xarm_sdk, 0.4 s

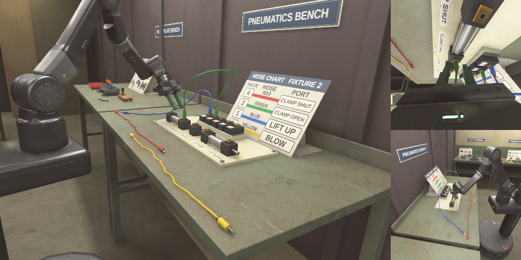R 604 -24 108, 10 -62 -78, 99 16 0, 32. Base. Camera -108 -986 356, 62 73 -29, 77 -64 3
arm.set_servo_cartesian([604.2, -24.2, 108.1, -179.8, 39.0, 99.4])
arm.set_gripper_position(249)
base.move(0.0, 0.0, 0.0)

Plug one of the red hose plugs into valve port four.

arm.set_servo_cartesian([588.6, 6.1, 142.1, -179.9, 27.5, 118.7])
base.move(-0.1, 0.0, 0.0)
